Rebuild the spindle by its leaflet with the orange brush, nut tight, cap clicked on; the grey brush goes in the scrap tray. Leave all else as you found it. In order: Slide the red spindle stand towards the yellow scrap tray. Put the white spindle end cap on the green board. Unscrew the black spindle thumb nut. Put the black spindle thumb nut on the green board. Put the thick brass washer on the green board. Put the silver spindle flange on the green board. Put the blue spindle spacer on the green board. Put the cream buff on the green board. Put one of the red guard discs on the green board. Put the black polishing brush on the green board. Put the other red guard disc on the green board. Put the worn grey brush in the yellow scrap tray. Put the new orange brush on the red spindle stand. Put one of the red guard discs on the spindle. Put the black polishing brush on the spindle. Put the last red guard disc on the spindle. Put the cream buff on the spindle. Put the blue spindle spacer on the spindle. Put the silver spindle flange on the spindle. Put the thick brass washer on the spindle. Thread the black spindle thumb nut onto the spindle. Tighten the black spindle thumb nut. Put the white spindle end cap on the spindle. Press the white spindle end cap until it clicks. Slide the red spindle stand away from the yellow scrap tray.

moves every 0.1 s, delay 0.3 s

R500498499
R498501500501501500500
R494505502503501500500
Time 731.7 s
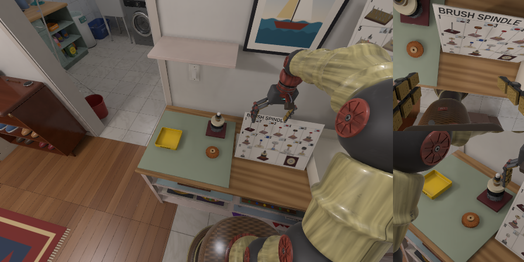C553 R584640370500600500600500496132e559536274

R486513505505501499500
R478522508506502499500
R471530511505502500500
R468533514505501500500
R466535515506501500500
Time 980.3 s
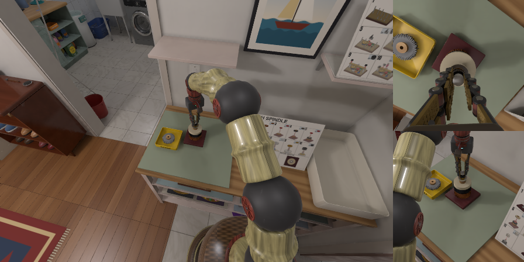C553 R500686408500600500593500537018e527569318

hold
R501496499
R501490498
R500484498
R500486498
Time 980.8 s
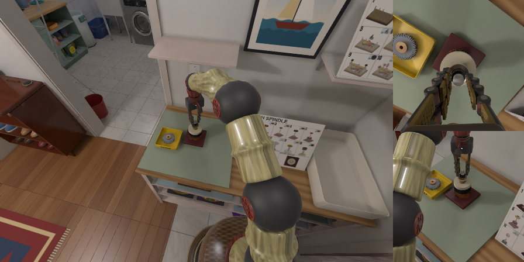C553 R500686408500600500593500537028e527569318

hold
hold
hold
hold
hold
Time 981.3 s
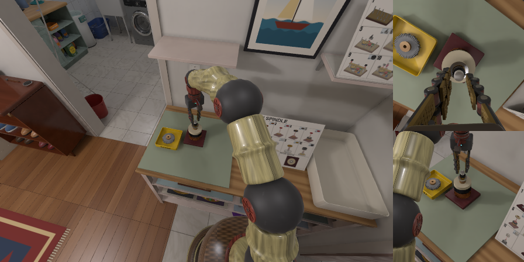C553 R500682408500600500593500537028e527567317

R501498498500500501472
hold
R501498499
hold
hold
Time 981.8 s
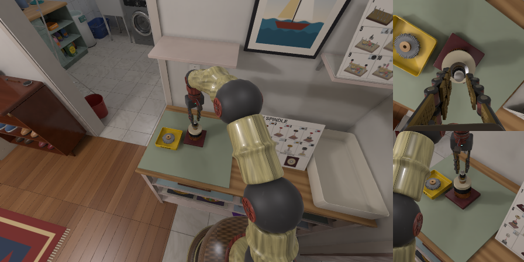C553 R500682408500600500593500537028e528567317

hold
hold
hold
R501500499
R501503499
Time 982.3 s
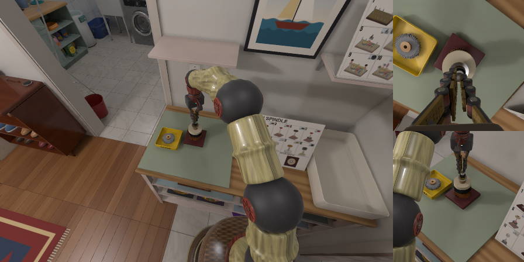C553 R500682408500600500593500537000e528567317

R501507498
R501509498
R501514498
R501519498
R501521498
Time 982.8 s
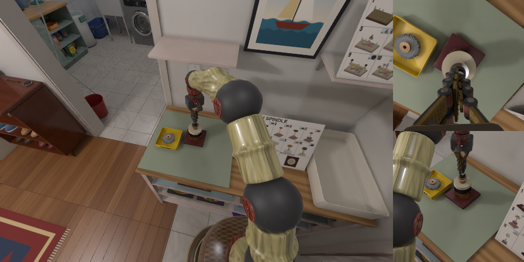C553 R499683408499600500593500537000e527568318

hold
R501516498
R501509498
R501502498
R501496498
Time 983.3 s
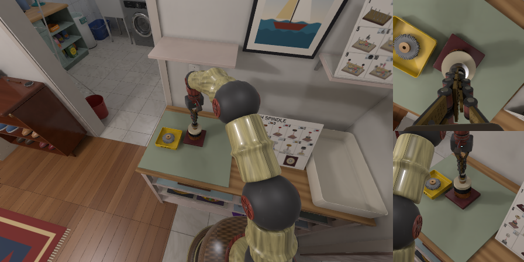C553 R499684411500600501593500537000e526570322

R501493498
hold
R502493496
hold
hold
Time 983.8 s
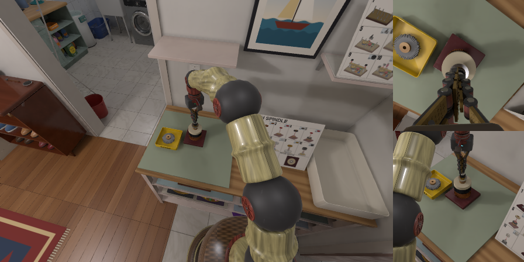C553 R500683408500600500593500537000e528567317

R501499499500500500531
hold
hold
hold
hold
